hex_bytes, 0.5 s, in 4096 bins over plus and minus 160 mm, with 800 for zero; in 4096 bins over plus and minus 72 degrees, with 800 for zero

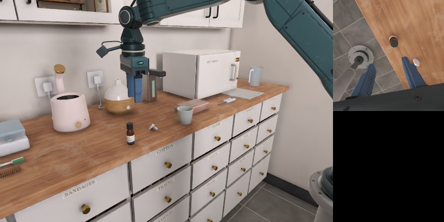R -98 178 623, -2 100 1, -47 -2 88, 50. Camera 350, 0 34 94, 100 0 0

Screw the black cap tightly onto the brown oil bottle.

done
